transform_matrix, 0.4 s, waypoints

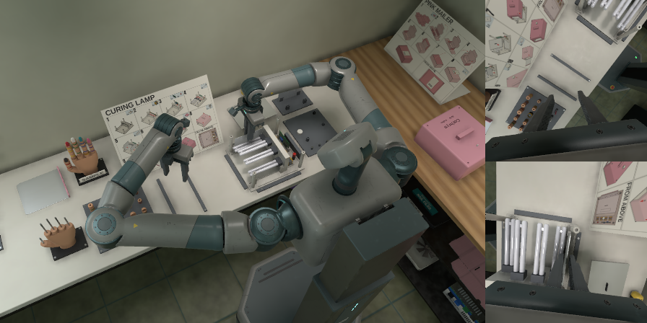R 563 11 86, 1 0 -100, 100 0 1, 14. L 454 363 186, 0 0 -100, -74 -67 0, 60. Base. Camera -354 589 1464, 49 -30 -82, -47 -88 4
right matrix: 0.003 1.000 0.005 0.563 1.000 -0.003 0.001 0.011 0.001 0.005 -1.000 0.086; gripper: 0.014
left matrix: 0.671 -0.742 -0.002 0.454 -0.742 -0.671 -0.001 0.363 0.000 0.002 -1.000 0.186; gripper: 0.060
base: 0.000 0.000 0.000

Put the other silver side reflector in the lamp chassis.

right matrix: 0.003 1.000 0.005 0.567 1.000 -0.003 0.001 -0.001 0.001 0.005 -1.000 0.126
